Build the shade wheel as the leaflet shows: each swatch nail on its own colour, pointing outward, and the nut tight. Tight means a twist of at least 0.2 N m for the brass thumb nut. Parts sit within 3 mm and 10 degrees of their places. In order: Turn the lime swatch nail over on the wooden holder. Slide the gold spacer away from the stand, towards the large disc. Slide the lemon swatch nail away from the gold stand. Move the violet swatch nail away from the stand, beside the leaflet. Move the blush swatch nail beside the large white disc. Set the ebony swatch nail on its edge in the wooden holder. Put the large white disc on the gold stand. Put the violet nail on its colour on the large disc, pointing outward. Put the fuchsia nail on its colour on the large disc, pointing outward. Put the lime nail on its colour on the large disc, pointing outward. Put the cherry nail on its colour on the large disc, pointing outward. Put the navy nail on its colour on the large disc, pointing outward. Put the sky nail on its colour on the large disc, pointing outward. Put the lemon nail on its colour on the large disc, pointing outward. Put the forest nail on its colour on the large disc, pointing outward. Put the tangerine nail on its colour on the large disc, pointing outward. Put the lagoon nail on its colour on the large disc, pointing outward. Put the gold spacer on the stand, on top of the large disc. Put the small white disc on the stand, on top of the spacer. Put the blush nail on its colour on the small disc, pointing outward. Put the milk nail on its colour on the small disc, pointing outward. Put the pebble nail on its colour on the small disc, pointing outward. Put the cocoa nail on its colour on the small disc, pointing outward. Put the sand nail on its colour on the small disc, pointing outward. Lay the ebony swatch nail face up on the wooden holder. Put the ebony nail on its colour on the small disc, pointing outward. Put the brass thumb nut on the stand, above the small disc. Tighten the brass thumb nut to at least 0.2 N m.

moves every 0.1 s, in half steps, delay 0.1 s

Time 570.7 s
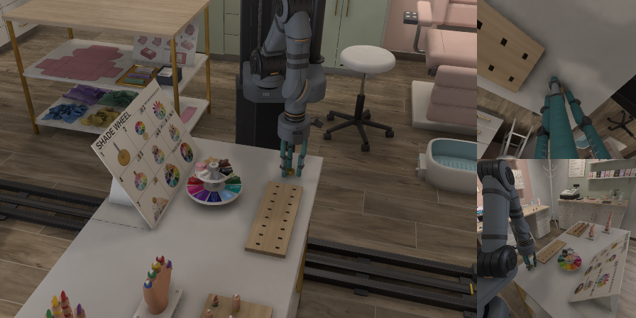C535 R548742587501600500410501543034e543611602

R500500500
hold
hold
hold
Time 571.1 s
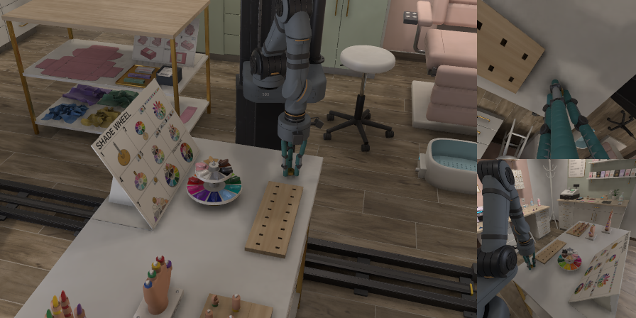C535 R548742587501600500410501543026e543611602

hold
hold
hold
hold
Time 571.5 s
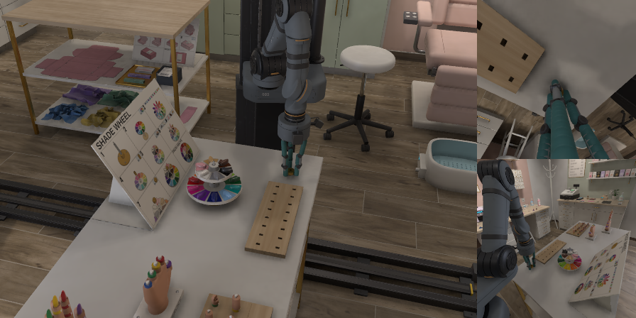C535 R548742587501600500410501543026e543611602

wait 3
R493484497500494500500
R480462492500482500500e464478541
R453426479500456500500e427466568
R427400466500430500500e407464581
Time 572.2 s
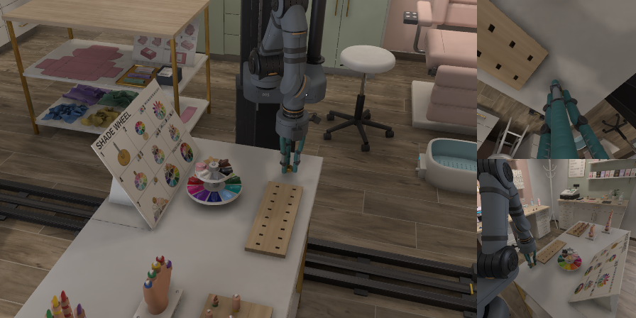C535 R543734585500600500404500528025e536607610

R410390457501412498500e405472574
R404396455500406500500e421486556
R401406451500404500500
R397414450499400502500e438504516
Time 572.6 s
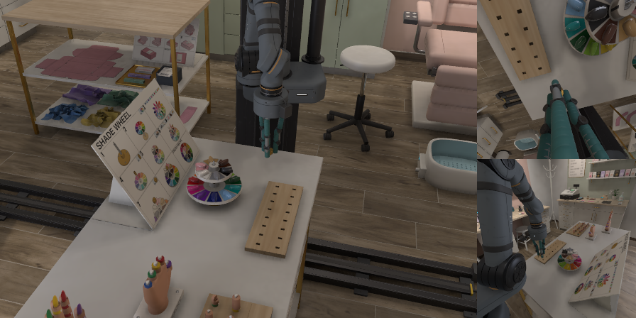C535 R523711576502600499408501461025e518602624

R394438448499398502500e438514494
R390468447499394502500e440522472
R393492446499394502500
R396502447499396502500
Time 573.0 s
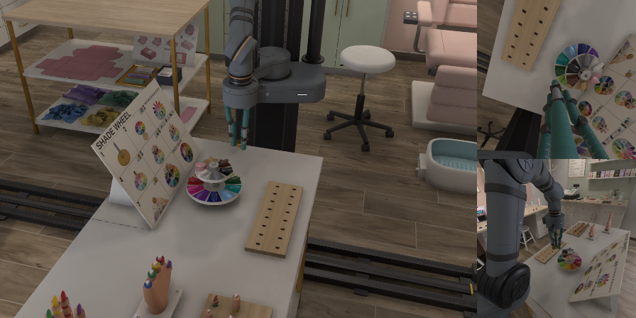C535 R500702565501600500461501408025e505606619

R413506458497416501500
R440512472497442501500
R469518485497468501500
R490518494
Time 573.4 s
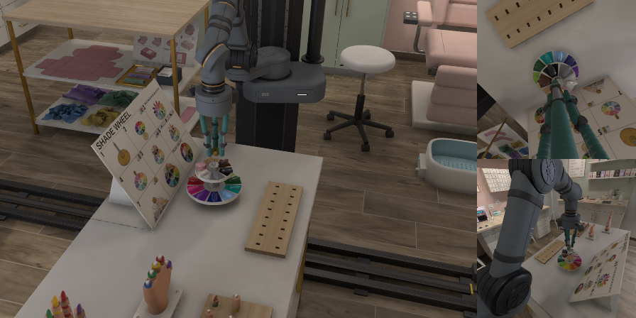C535 R487704558501600500506500400025e498612613

R499512497
R500504500500500500500
hold
R500500500
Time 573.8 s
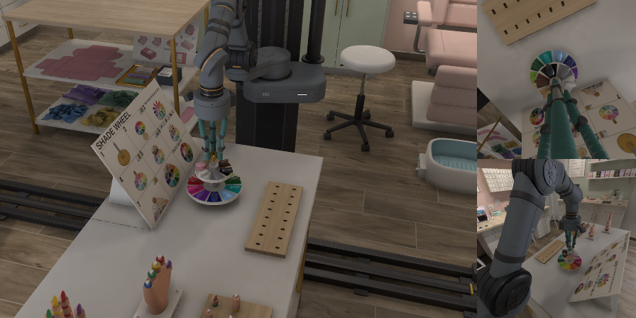C535 R486706558501600500508500400025e498612612

hold
R500502500
R499506502499498502500
R499510502
R499512502
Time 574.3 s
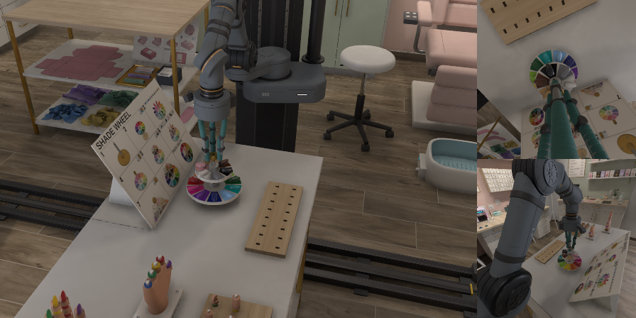C535 R486707558500600500508500400025e498612612

R500512500
R500512500
R500510500
R498510499
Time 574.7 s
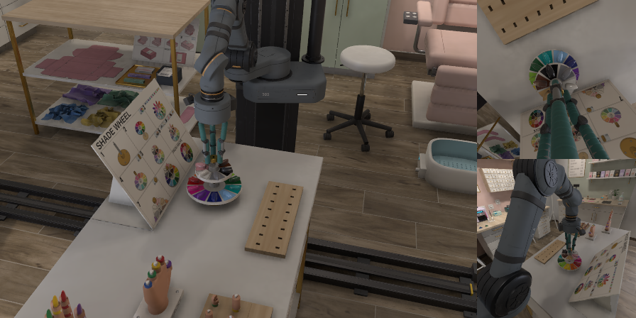C535 R486710558500600500508500400025e498613611

hold
R498502499
hold
hold
R498500499500528500500
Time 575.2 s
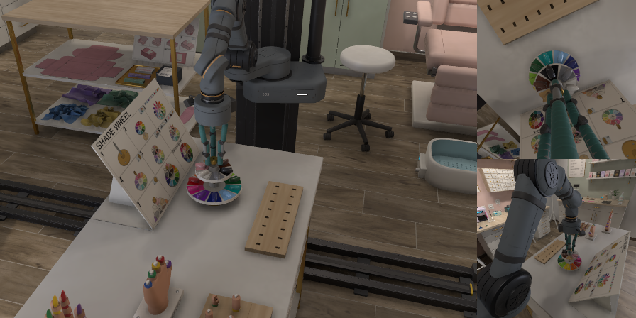C535 R486711558500600500508500400025e497613611

R498500499500556500500
R498500499500582500500
R498500499500598500500
R498500499500606500500
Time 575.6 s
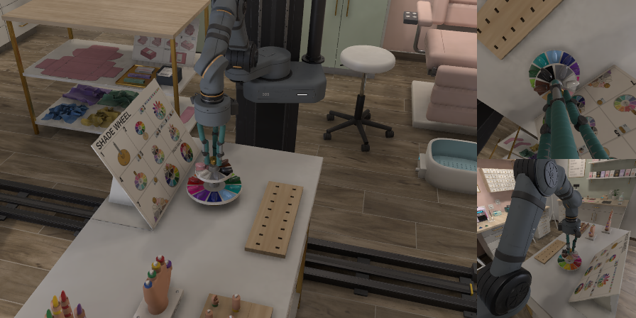C535 R486711558501600500463500407025e498613611

R498500499500606500500
R498500499500606500500
R498500499500606500500
R498500499500608500500
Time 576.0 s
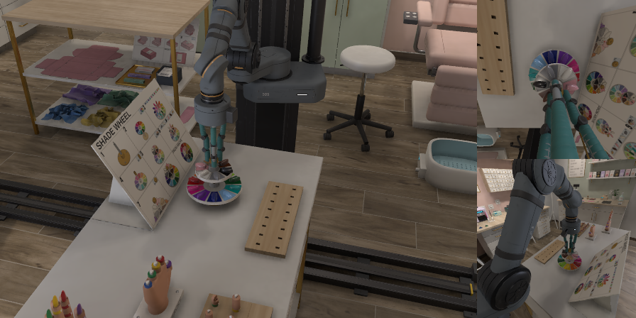C535 R486711558501600500408500461025e499612610

R498500499500608500500
R498500499500608500500e501502498
R498500499502606501500
R498500499500606500500
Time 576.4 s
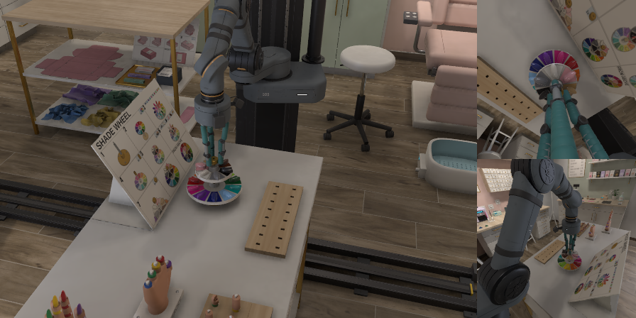C535 R486711558500600499408500539025e500611610

R498500499500606500500
R498500499500608500500
R498500499500608500500
R498500499500608500500
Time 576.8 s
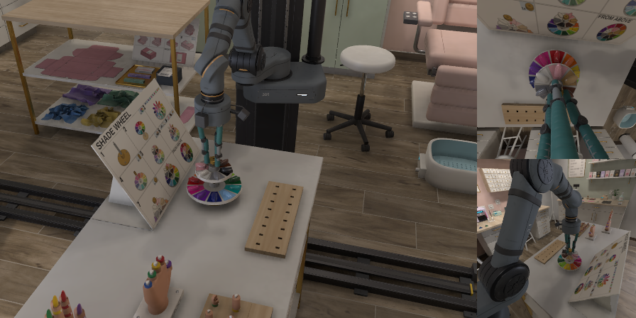C535 R486711558500600499464501593025e502611609

R498500499500606500500
R498500499500606500500
R498500499500606500500
R498500499500608500500
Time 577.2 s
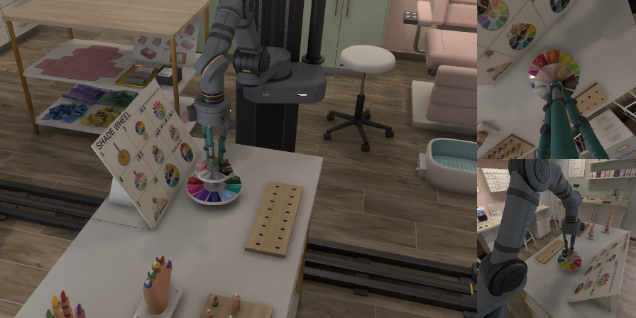C535 R486711558500600499541500591025e504610608

R498500499500608500500
R498500499500606500500
R498500499500606500500
R498500499500606500500e502500496
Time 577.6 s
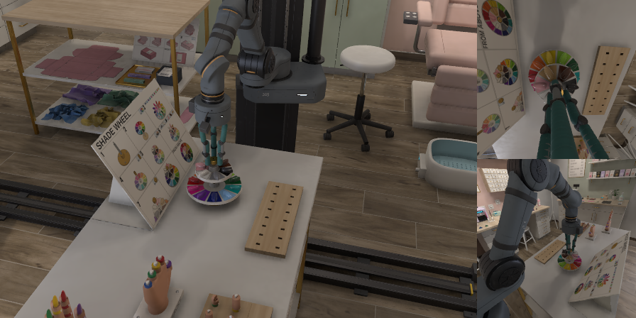C535 R486711558500600500594500534025e507610607

R498500499500604500500
R498500499500590500500
R498500499500570500500
R498500499500538500500
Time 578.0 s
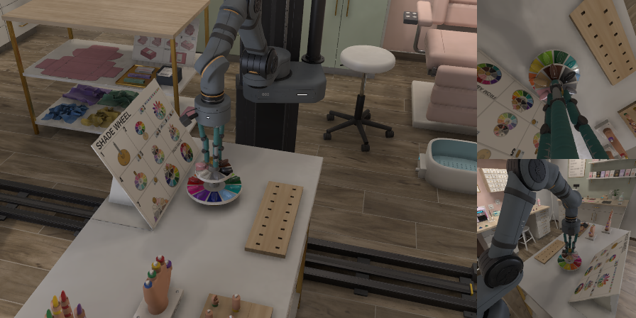C535 R486711558500600500593500464025e508610606

R498500499500514500500
hold
hold
R498500499500498500511
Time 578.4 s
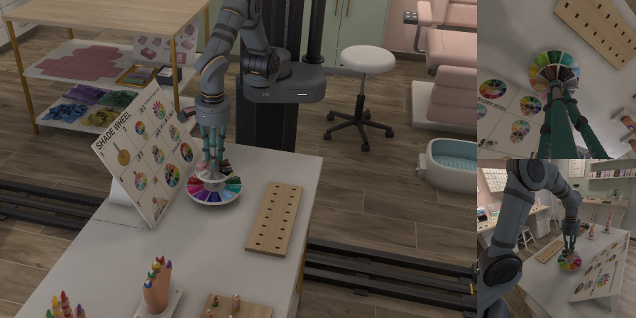C535 R486711558500600500588500453025e508610606

hold
hold
hold
R502500501500494500500
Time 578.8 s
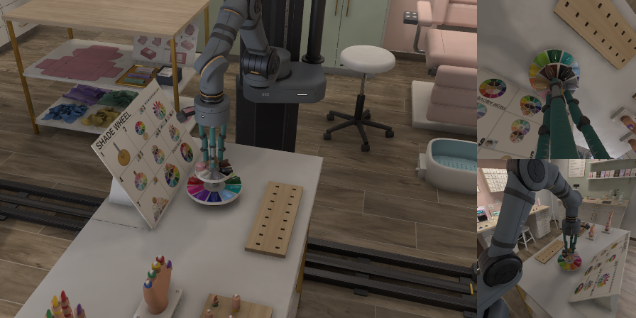C535 R486711558500600500589500454037e508610606

R502500501500472500500
R500500500500446500500
R500500500500420500500
R500500500501402498500
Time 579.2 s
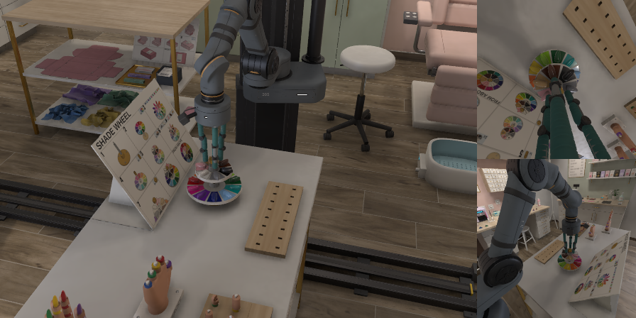C535 R486711558500600500598500480037e507610607

R500500500501396498500
R500502500500394500500
R500502500498394499500
R500500500498394499500
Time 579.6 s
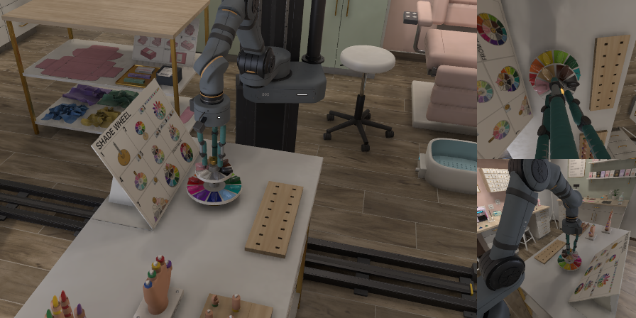C535 R486711558500600500583500555037e505610607

R500498500500394500500
R500500500500394500500
R500500500500394500500
R500500500501392498500
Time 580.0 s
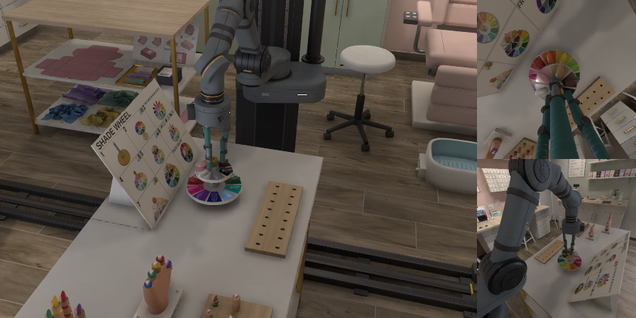C535 R486711558500600500519500598037e504610608

R498500499501392498500
R500500500500394500500
R500500500498394499500e485504509
R500500500501394498500
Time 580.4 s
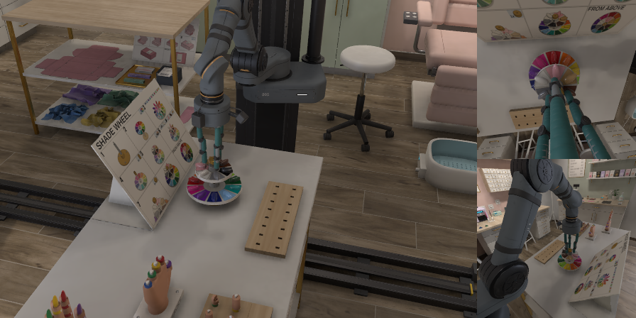C535 R486711558500600500443500582037e501611609

R497500501501394498500
R500500500500394500500
R502500501498394499500
R500500500500394500500
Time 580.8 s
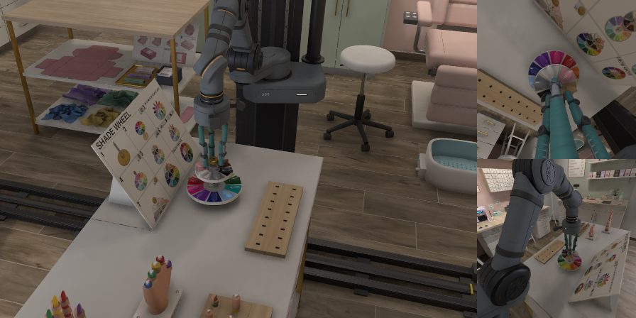C535 R486711558500600500401500517037e500612610

R500500500500392500500
R500500500501392498500
R500500500501394498500
R500500500500394500500
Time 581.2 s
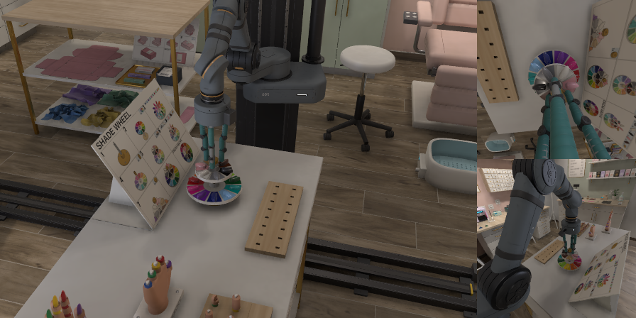C535 R486711558500600500420500440037e498612610

R500500500500394500500
R500500500500396500463
R500500500500412500500
R500500500500432500500
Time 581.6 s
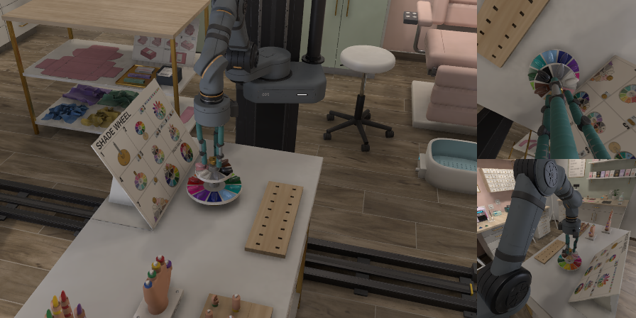C535 R486711558500600500484500401034e498613611

R500500500500460500500
hold
hold
hold
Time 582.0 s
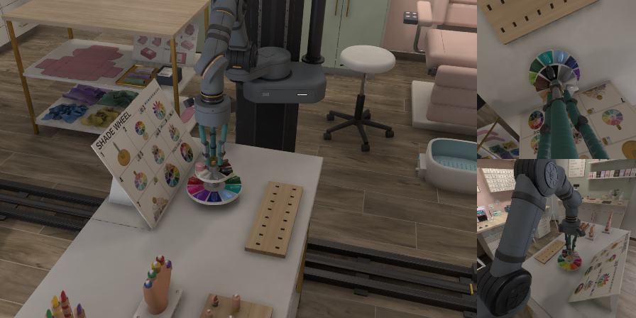C535 R486711558500600500509500400026e498613611

hold
hold
R498500499500528500500
R498500499500556500500
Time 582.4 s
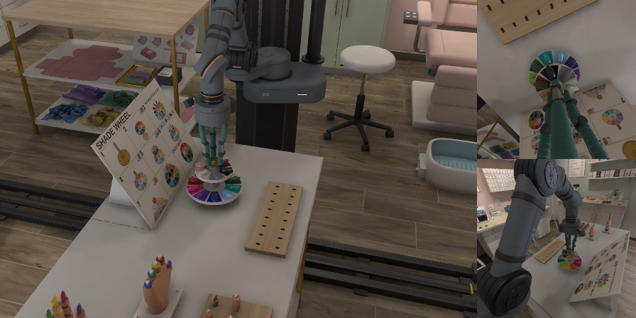C535 R486711558501600500506500400026e498613611

R498500499500582500500
R498500499500598500500
R498500499500606500500
R498500499500608500500e500500500
